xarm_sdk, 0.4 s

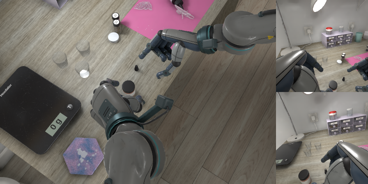R 675 45 86, -1 75 -66, 100 3 2, 31, tips 15 13 122, 16 82 123, 7 36 86, -9 31 78, -18 33 70. L 627 153 151, 25 -54 -80, -94 -32 -8, 25, tips 15 -17 122, 15 -78 123, 7 -36 86, -8 -31 78, -18 -32 70. Camera 392 276 745, 34 -22 -92, -59 -81 -2
right.set_servo_cartesian([675.3, 44.9, 85.7, 178.0, -49.0, 93.4])
right.set_gripper_position(280)
right.move_thumb(14.6, 13.4, 121.9)
right.move_index(15.6, 82.3, 123.1)
right.move_middle(6.6, 35.9, 86.4)
right.move_ring(-8.7, 31.5, 77.8)
right.move_little(-18.4, 32.7, 69.6)
left.set_servo_cartesian([626.9, 153.3, 151.5, -174.5, -36.2, -74.4])
left.set_gripper_position(227)
left.move_thumb(15.1, -17.0, 121.8)
left.move_index(15.0, -77.7, 122.7)
left.move_middle(6.7, -36.0, 86.1)
left.move_ring(-8.4, -31.1, 78.1)
left.move_little(-17.9, -32.4, 69.9)

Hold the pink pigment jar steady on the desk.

right.set_servo_cartesian([672.6, 29.2, 100.9, 178.3, -49.1, 93.5])
right.set_gripper_position(282)
right.move_thumb(14.7, 13.4, 121.9)
right.move_index(15.5, 83.2, 123.3)
right.move_middle(6.2, 36.1, 86.2)
right.move_ring(-8.5, 31.6, 77.3)
right.move_little(-18.3, 32.7, 71.0)
left.set_servo_cartesian([627.2, 153.5, 151.2, -174.6, -36.1, -74.4])
left.set_gripper_position(223)
left.move_thumb(15.2, -16.8, 121.7)
left.move_index(14.8, -76.8, 122.7)
left.move_middle(6.6, -36.1, 86.4)
left.move_ring(-8.4, -30.8, 76.9)
left.move_little(-17.5, -32.5, 70.3)
